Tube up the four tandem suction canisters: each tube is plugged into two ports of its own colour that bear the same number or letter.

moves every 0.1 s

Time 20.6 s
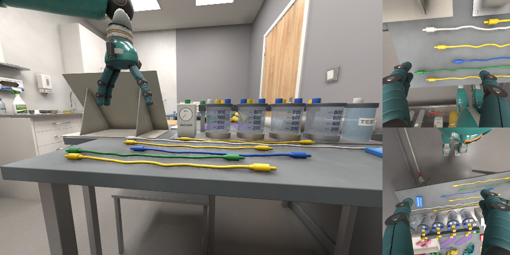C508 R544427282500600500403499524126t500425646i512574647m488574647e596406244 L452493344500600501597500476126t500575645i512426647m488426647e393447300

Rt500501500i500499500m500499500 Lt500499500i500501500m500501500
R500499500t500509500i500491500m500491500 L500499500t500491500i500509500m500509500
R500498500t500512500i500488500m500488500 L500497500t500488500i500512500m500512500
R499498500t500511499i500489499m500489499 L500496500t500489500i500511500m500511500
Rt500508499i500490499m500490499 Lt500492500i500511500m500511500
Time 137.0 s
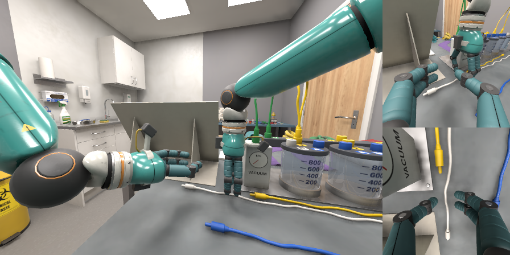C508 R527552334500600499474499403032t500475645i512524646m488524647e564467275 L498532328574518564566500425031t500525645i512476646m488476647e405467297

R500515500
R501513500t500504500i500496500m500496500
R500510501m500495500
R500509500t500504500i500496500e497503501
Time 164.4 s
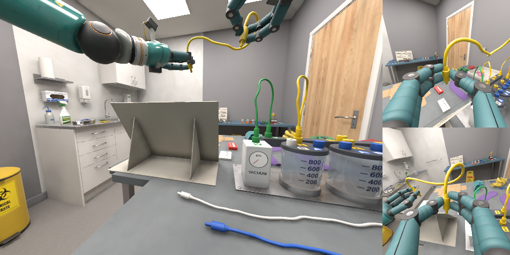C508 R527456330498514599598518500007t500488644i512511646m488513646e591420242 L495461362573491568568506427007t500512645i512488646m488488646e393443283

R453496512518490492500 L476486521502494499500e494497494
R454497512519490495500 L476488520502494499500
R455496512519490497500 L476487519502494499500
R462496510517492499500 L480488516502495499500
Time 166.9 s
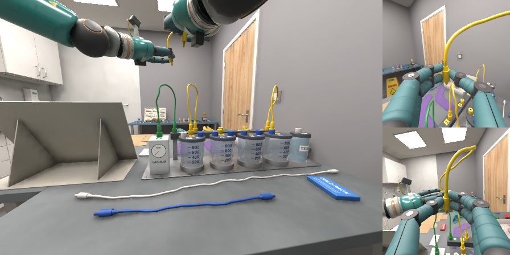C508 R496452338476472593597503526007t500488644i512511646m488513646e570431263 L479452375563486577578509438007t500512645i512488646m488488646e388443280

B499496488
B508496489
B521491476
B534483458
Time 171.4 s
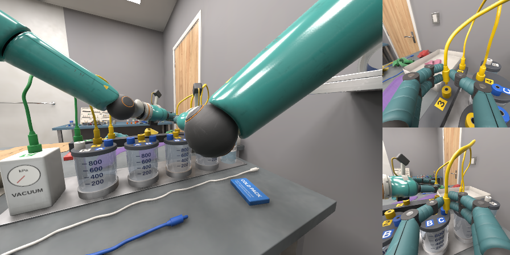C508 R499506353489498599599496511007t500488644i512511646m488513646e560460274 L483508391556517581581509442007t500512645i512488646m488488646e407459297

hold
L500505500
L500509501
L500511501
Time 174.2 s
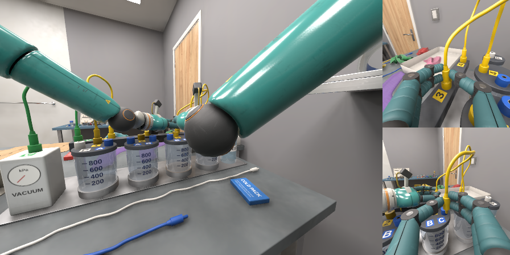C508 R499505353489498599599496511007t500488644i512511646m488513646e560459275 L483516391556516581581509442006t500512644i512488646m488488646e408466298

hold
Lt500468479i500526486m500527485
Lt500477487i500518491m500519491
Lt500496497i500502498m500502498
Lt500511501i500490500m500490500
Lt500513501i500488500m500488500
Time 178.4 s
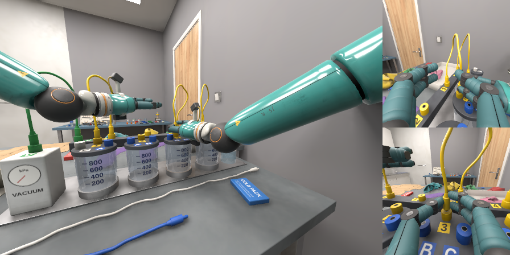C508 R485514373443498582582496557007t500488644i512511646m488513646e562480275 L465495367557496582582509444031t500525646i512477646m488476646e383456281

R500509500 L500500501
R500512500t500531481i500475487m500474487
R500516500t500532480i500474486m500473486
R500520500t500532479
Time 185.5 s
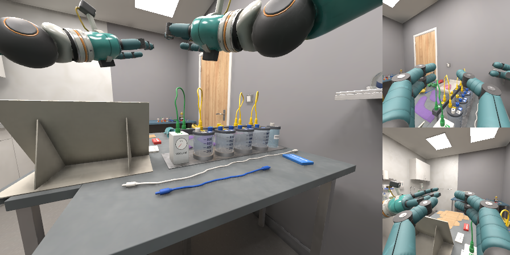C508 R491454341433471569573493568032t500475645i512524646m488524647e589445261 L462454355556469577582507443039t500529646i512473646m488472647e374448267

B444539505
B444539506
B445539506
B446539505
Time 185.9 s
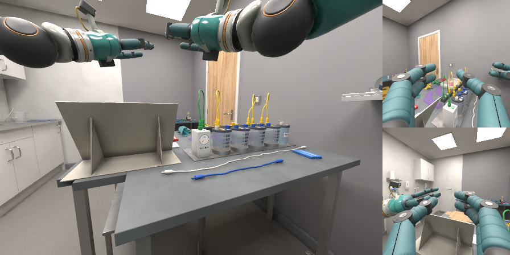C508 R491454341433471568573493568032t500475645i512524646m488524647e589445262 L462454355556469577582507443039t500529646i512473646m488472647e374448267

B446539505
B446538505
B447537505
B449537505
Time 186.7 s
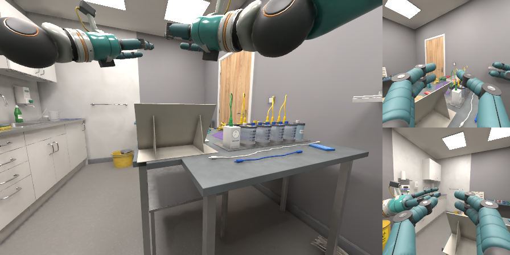C508 R491454341433471569573493568032t500475645i512524646m488524647e589445262 L462454355556469577582507443039t500529646i512473646m488472647e374448267

B457530504
B460528504
B463527504
B466525504
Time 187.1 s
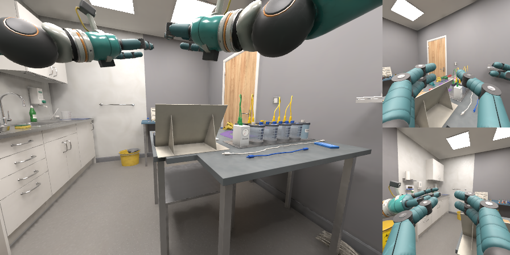C508 R491454341433471569573493568032t500475645i512524646m488524647e589445262 L462454355556469577582507443039t500529646i512473646m488472647e374448267

B468523503
B471520502
B475518502
B478516502
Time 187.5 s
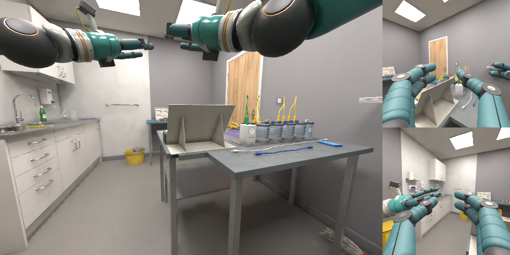C508 R491454341433471569573493568032t500475645i512524646m488524647e589445262 L462454355556469577582507443039t500529646i512473646m488472647e374448267

B481514502
B484511502
B488509502
B491506501
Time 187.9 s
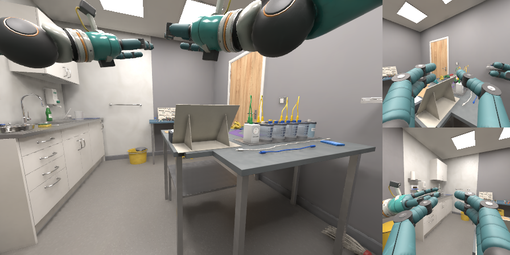C508 R491454341433471569573493568032t500475645i512524646m488524647e589445262 L462454355556469577582507443039t500529646i512473646m488472647e374448267

B495504500
hold
B501501501
B503502502
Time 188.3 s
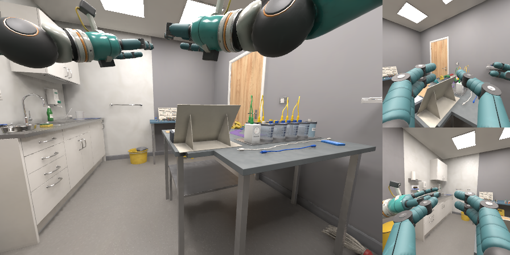C508 R491454341433471569573493568032t500475645i512524646m488524647e589445262 L462454355556469577582507443039t500529646i512473646m488472647e374448267

B505505502
B507508503
B509510504
B510511505
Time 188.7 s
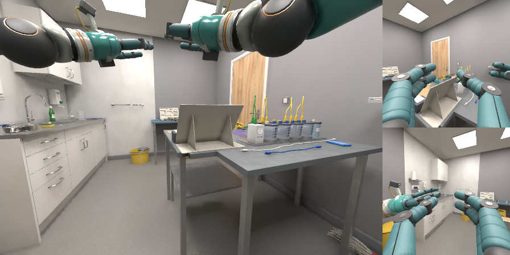C508 R491454341433471569573493568032t500475645i512524646m488524647e589445262 L462454355556469577582507443039t500529646i512473646m488472647e374448267

B512513506
B514515507
B517517508
B518519509
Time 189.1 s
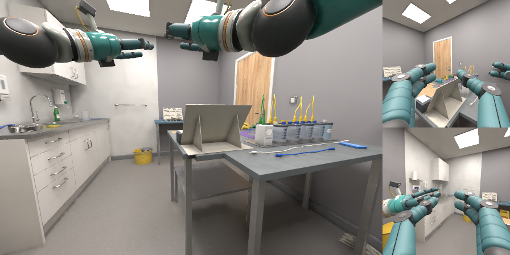C508 R491454341433471569573493568032t500475645i512524646m488524647e588445262 L462454355556469577582507443039t500529646i512473646m488472647e374448267

B520520510
B522522510
B523524511
B524526512
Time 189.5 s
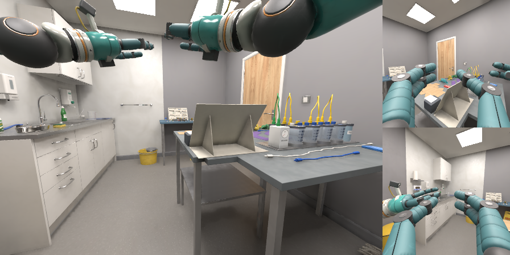C508 R491454341433471569573493568032t500475645i512524646m488524647e588445262 L463454355556469577582507443039t500529646i512473646m488472647e374448267

B526527513
B527528513
B529530514
B530532514
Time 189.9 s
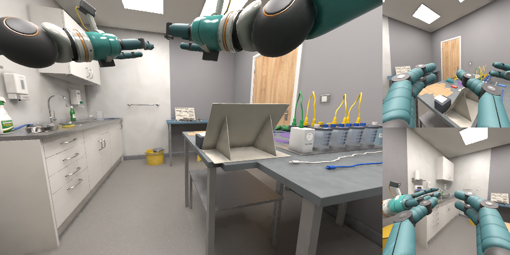C508 R491454341433471569573493568032t500475645i512524646m488524647e588445262 L463454355556469577582507443039t500529646i512473646m488472647e374448267

B532533515
B533534516
B533535516
B534536517
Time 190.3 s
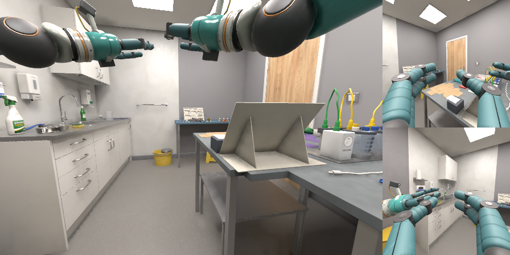C508 R491454341433471569573493568032t500475645i512524646m488524647e588445262 L462454355556469577582507443039t500529646i512473646m488472647e374448267

B535537517
B536538517
B537539518
B537539518
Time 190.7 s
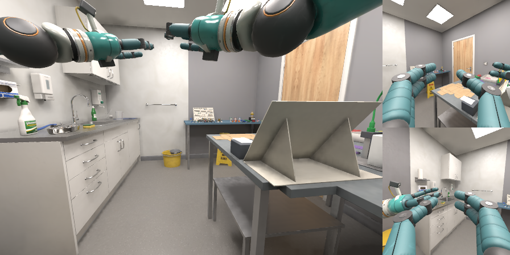C508 R491454341433471569573493568032t500475645i512524646m488524647e588445262 L462454355556469577582507443039t500529646i512473646m488472647e374448267

B537539518
B538540519
B539541519
B539541519
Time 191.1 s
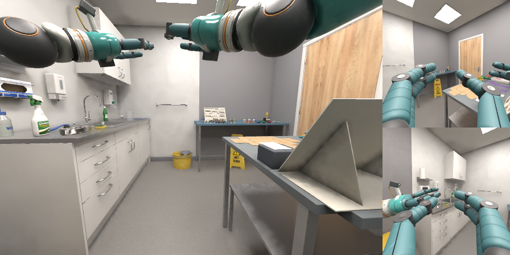C508 R491454341433471569573493568032t500475645i512524646m488524647e588445262 L462454355556469577582507443039t500529646i512473646m488472647e374448267

B539541519
B539541519
B538541518
B538541519
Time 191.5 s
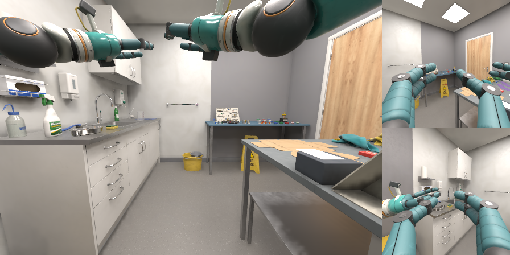C508 R491454341433471569573493568032t500475645i512524646m488524647e588445262 L462454355556469577582507443039t500529646i512473646m488472647e374448267

B538540519
B538540518
B538539518
B537539518
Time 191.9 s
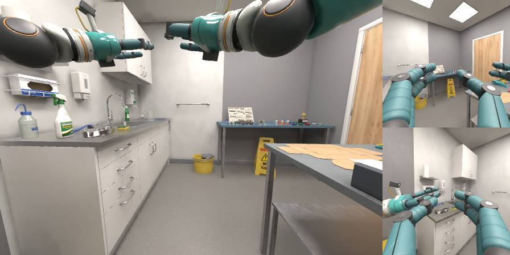C508 R491454341433471569573493568032t500475645i512524646m488524647e588445262 L462454355556469577582507443039t500529646i512473646m488472647e374448267

B536538518
B535537517
B535536517
B534536516
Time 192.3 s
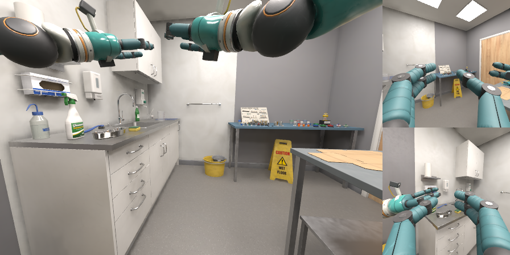C508 R491454341433471569573493568032t500475645i512524646m488524647e588445262 L462454355556469577582507443039t500529646i512473646m488472647e374448267

B533535516
B532533515
B531532515
B529531514
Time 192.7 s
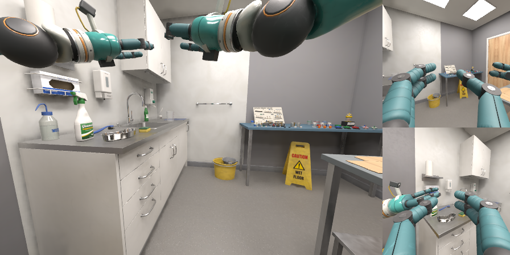C508 R491454341433471569573493568032t500475645i512524646m488524647e589445261 L462454355556469577582507443039t500529646i512473646m488472647e374448267

B528530514
B527528513
B525526512
B524524511
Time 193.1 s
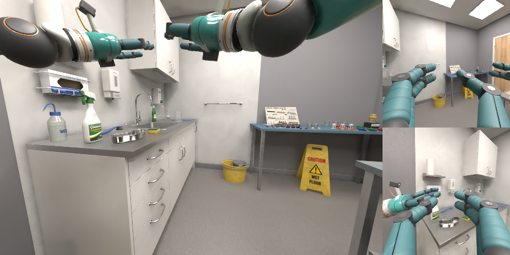C508 R491454341433471569573493568032t500475645i512524646m488524647e589445261 L462454355556469577582507443039t500529646i512473646m488472647e374448266

B522523511
B520522510
B519520509
B517518508
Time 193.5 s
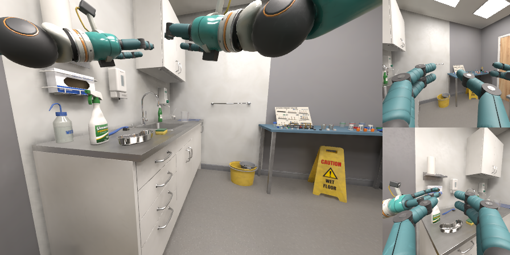C508 R491454341433471569573493568032t500475645i512524646m488524647e589445261 L462454355556469577582507443039t500529646i512473646m488472647e374448267

B515516508
B514514507
B512511506
B510510504
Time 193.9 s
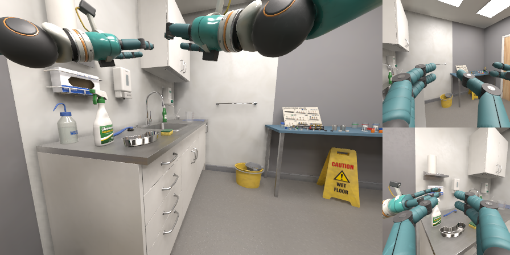C508 R491454341433471569573493568032t500475645i512524646m488524647e589445261 L462454355556469577582507443039t500529646i512473646m488472647e374448267

B508508503
B506506503
B504504502
hold
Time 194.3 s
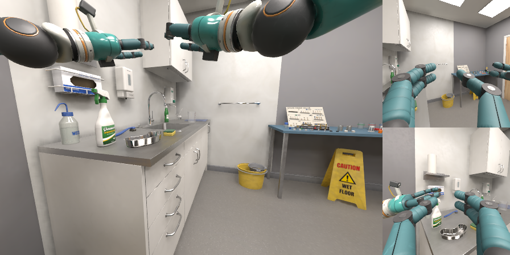C508 R491454341433471569573493568032t500475645i512524646m488524647e589445261 L462454355556469577582507443039t500529646i512473646m488472647e374448267

B501501500
B503501499
B507501497
B511502496
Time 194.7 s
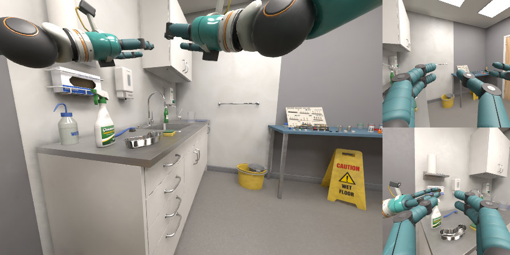C508 R491454341433471568573493568032t500475645i512524646m488524647e589445262 L462454355556469577582507443039t500529646i512473646m488472647e374449267

B515503494
B519503493
B523504492
B526504490
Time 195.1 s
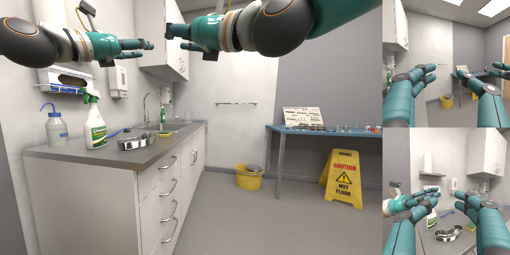C508 R491454341433471569573493568032t500475645i512524646m488524647e589445262 L463454355556469577582507443039t500529646i512473646m488472647e374448267

B529505488
B532506487
B535506487
B539506485
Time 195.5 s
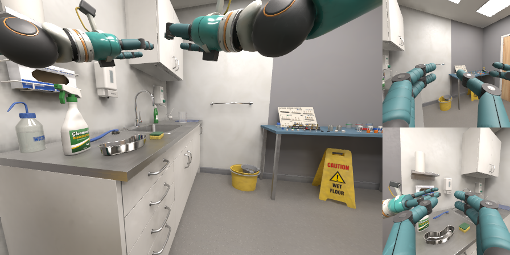C508 R491454341433471569573493568032t500475645i512524646m488524647e589445262 L462454355556469577582507443039t500529646i512473646m488472647e374448267

B542507484
B545508483
B548508482
B551508480
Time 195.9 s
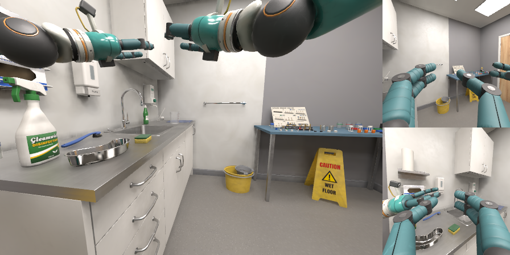C508 R491454341433471569573493568032t500475645i512524646m488524647e589445262 L462454355556469577582507443039t500529646i512473646m488472647e374448267

B554509479
B556509478
B558509477
B560510477
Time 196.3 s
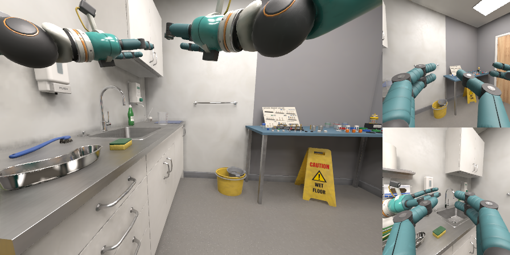C508 R491454341433471569573493568032t500475645i512524646m488524647e589445262 L462454355556469577582507443039t500529646i512473646m488472647e374448267

B562510476
B565510475
B567510474
B568511474
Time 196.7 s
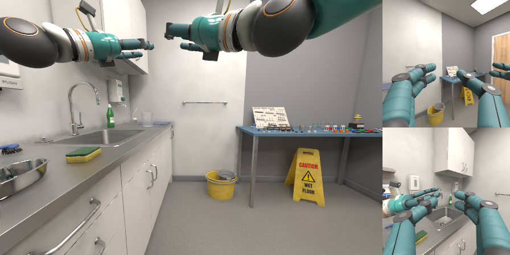C508 R491454341433471569573493568032t500475645i512524646m488524647e589445262 L462454355556469577582507443039t500529646i512473646m488472647e374448267

B569511473
B571511473
B572511472
B573512472
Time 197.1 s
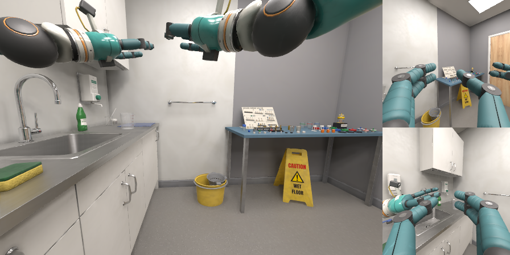C508 R491454341433471569573493568032t500475645i512524646m488524647e589445262 L462454355556469577582507443039t500529646i512473646m488472647e374448267

B573512471
B574511471
B574511472
B574512472
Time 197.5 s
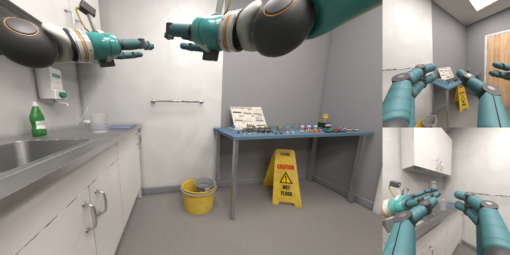C508 R491454341433471569573493568032t500475645i512524646m488524647e589445262 L462454355556469577582507443039t500529646i512473646m488472647e374448267

B574512471
B574511471
B575511471
B574512472
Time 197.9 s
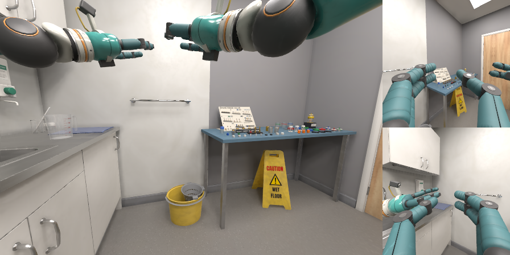C508 R491454341433471569573493568032t500475645i512524646m488524647e589445262 L462454355556469577582507443039t500529646i512473646m488472647e374448267

B573512472
B572511472
B570511472
B569511473
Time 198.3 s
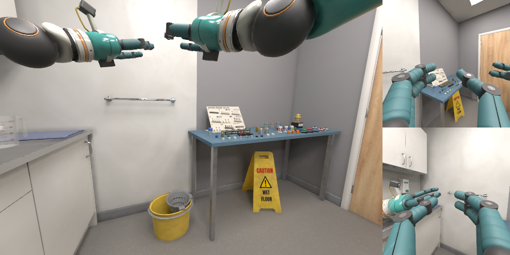C508 R491454341433471569573493568032t500475645i512524646m488524647e589445261 L462454355556469577582507443039t500529646i512473646m488472647e374448267

B568511474
B566510475
B564510475
B563510476
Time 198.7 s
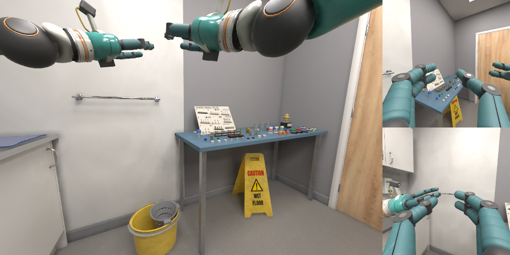C508 R491454341433471569573493568032t500475645i512524646m488524647e589445261 L462454355556469577582507443039t500529646i512473646m488472647e374448267

B560510477
B558509477
B556509478
B553509479
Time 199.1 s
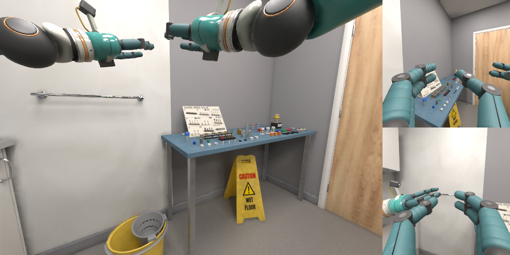C508 R491454341433471569573493568032t500475645i512524646m488524647e589445261 L462454355556469577582507443039t500529646i512473646m488472647e374448267

B550508481
B548508482
B545508483
B542507483
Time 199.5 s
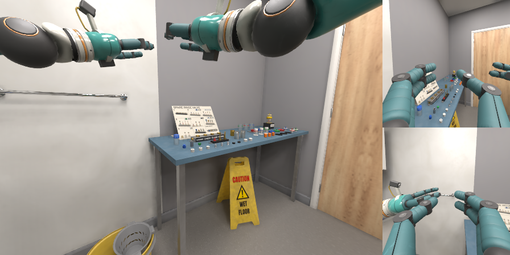C508 R491454341433471569573493568032t500475645i512524646m488524647e588445261 L463454355556469577582507443039t500529646i512473646m488472647e374448267

B539506485
B535506486
B532506488
B529505489
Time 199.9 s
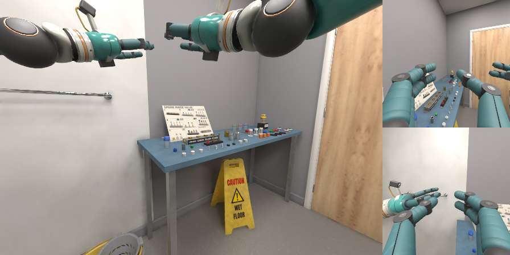C508 R491454341433471569573493568032t500475645i512524646m488524647e588445261 L463454355556469577582507443039t500529646i512473646m488472647e374448267

B525504490
B522504491
B518503493
B515503495
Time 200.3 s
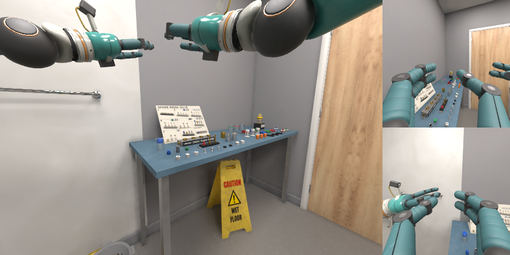C508 R491454341433471569573493568032t500475645i512524646m488524647e588445261 L463454355556469577582507443039t500529646i512473646m488472647e374448267

B511502496
B507501497
B504501498
hold
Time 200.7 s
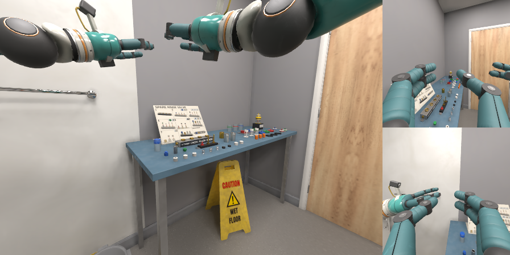C508 R491454341433471569573493568032t500475645i512524646m488524647e588445261 L463454355556469577582507443039t500529646i512473646m488472647e374448267

hold
hold
hold
hold
hold
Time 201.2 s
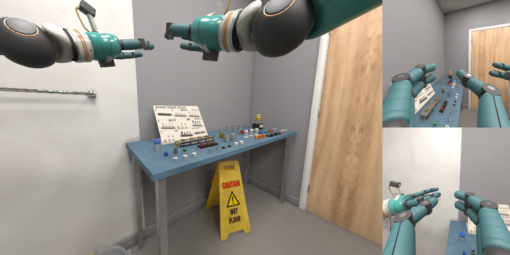C508 R491454341433471569573493568032t500475645i512524646m488524647e588445261 L462454355556469577582507443039t500529646i512473646m488472647e374448267

hold
hold
B502499499
B506498497
B511496494
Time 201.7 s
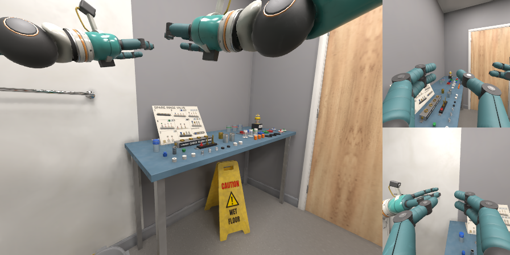C508 R491454341433471569573493568032t500475645i512524646m488524647e588445262 L462454355556469577582507443039t500529646i512473646m488472647e374449266

B516494492
B520493490
B524491488
B527490486
